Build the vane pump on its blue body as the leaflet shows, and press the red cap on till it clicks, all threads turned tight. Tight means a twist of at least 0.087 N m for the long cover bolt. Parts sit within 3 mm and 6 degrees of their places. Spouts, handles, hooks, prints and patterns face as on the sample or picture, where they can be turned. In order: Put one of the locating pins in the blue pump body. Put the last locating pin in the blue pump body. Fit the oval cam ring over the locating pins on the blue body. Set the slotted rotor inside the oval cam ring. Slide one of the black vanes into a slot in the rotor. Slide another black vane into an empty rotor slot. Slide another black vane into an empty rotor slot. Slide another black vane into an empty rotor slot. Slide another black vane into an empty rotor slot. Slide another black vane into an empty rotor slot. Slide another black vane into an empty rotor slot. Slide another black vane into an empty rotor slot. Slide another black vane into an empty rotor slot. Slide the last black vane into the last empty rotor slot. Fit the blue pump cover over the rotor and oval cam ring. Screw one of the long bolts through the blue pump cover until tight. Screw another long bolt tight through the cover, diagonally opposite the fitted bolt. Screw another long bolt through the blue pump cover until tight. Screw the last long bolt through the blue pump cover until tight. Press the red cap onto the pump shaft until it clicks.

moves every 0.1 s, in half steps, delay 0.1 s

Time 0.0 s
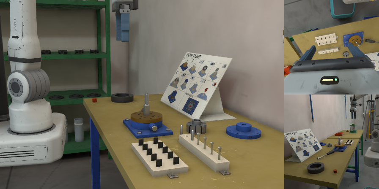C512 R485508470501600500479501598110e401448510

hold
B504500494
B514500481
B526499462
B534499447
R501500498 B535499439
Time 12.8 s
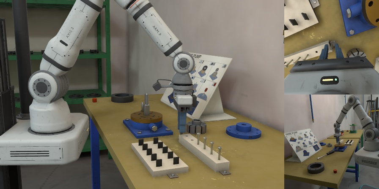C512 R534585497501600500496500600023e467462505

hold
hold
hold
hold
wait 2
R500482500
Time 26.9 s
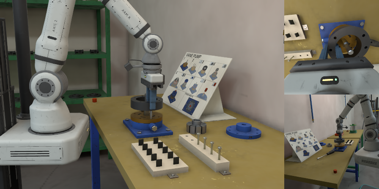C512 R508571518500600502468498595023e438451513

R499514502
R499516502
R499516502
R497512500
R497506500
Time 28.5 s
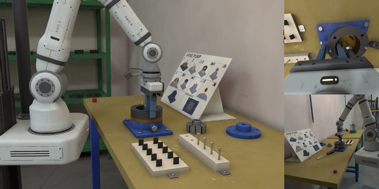C512 R508577518500600502468498595036e443452513

R516426502500506500500
R535422503500514500500
R560442507499522502500
R581472508499530502500
R596504509499536502500
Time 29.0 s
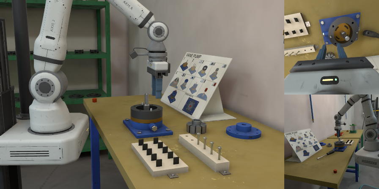C512 R513560519501600502475498597036e437450513

R598522508498538499500
R597532510498538499500
R597538510498538499500
R587548510498534499500
R568560509500526497500
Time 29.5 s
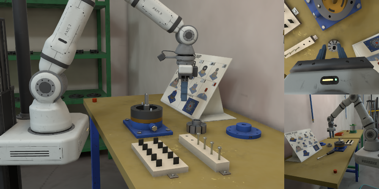C512 R541565522500600500512500599036e461459515

R544560505500518497500
R522550501
R506530499
R500512500
hold
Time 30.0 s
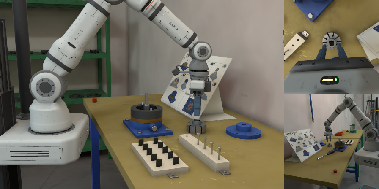C512 R552577523501600500526500597036e475467517

hold
hold
R498508499500500500522
R500520500
R500528500
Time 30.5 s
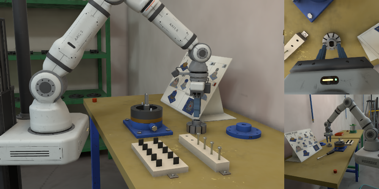C512 R552580523501600500526500597036e475467517

R500528500
R498526499
R498522499
R500512500
hold
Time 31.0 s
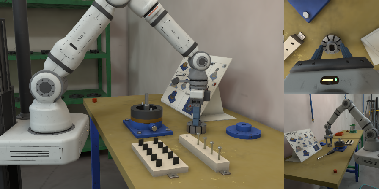C512 R552586523501600500526500597058e478470517

hold
R500500500
R500500500500500500460
R500500500500500500460
R500500500500500500460
R500500500500500500460
R500498500500500500463
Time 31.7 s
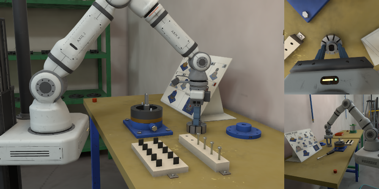C512 R552587523501600500526500597037e479470517

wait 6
R500496500
hold
hold
R500482500
R498464499
R494440501
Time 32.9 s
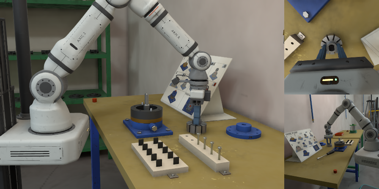C512 R552585523501600500526500597035e478470517

R486418502500496500500
R466412505500488500500
R444416508500480500500
R426426512500474500500
R418432513500472500500
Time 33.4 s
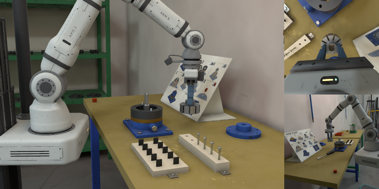C512 R543566524501600500515500599035e465461516

R413436513500470500500
R414438511500470500500
R416438512500470500500
R416440512500470500500
R419444512500472500500
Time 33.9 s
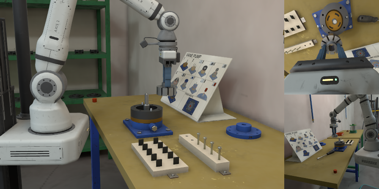C512 R521550528501600500488500599035e440451515

R427454511500474500500
R441482509500480500500
R458510506500486500500
R478524503500492503500
R492524501
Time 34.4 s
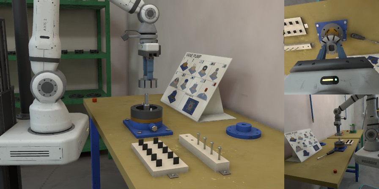C512 R505546530502600500469500595035e421448512

R497512500500498500500
R497500500
hold
hold
hold
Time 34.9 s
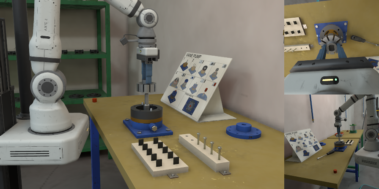C512 R504549530501600500468500595035e422448513

hold
R500500500
R501506498500502500500
R500508500
R500510500
R500514500
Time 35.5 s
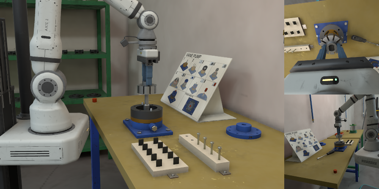C512 R504550530501600500469500595035e423449513

R500516500
R500518500
R497520500
R498520499
R498520499
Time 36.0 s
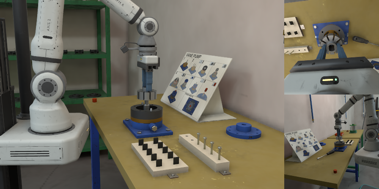C512 R505556530501600500469500595035e427449514

R500520500
R499520502
R500520500
R498520499
R500520500
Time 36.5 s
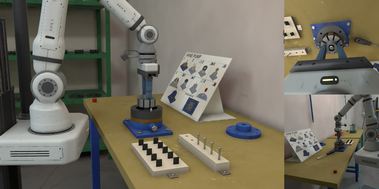C512 R505563530501600500469500595035e431449515

R500520500
R500520500
R498520499
R498516499
R500512500
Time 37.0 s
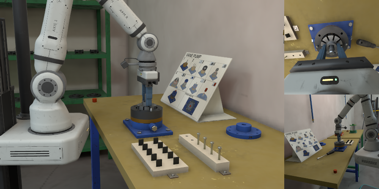C512 R505570530501600500469500595035e436450516

hold
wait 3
R500500500500500500512
hold
hold
hold
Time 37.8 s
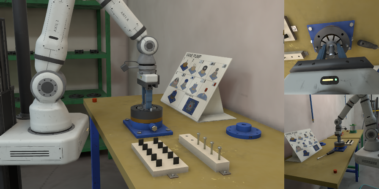C512 R505573530501600500469500595035e438451516

hold
hold
R498498499
R498484499
R500466500
R500440497
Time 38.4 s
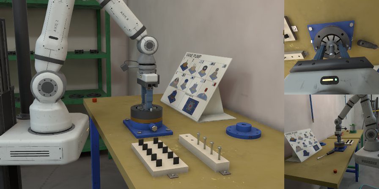C512 R505572530501600500469500595047e437450516

R500418493
R503406480
R505410464
R509436442
R510468423
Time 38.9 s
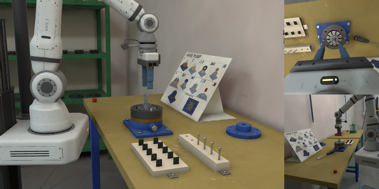C512 R505551526501600500469500595047e423449513

R511504411
R510532406
R512550407
R511560411
R510566413
